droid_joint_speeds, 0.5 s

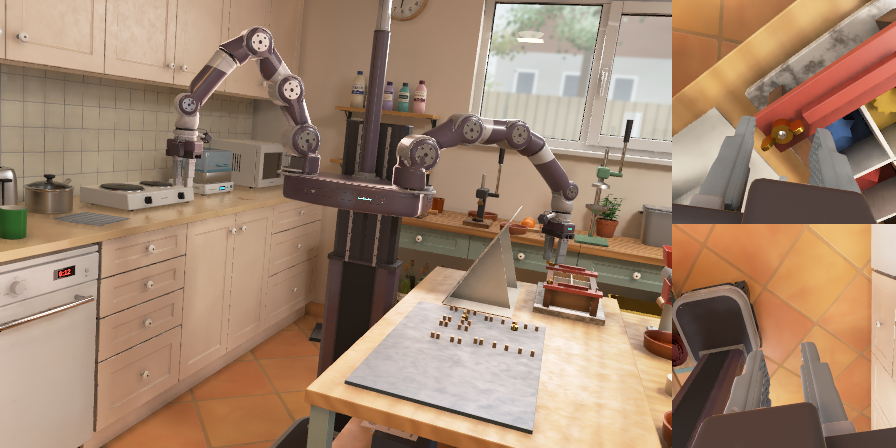R joints 44 23 5 115 1 37 -44, 319 -433 262, 0 0 -100, 0 -100 0, 27. L joints 127 59 19 55 0 47 7, -253 607 114, 0 0 -100, 72 69 0, 44. Torso joints 870. Base. Camera 1740 576 486, -92 -34 -18, -36 93 10

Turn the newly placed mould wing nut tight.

[0.00, 0.00, 0.00, 0.00, 0.00, 0.00, 0.00, 0.72, 0.00, 0.01, -0.01, -0.01, 0.00, 0.01, 1.95, 0.53, 0.000, 0.000, 0.000, 0.000]
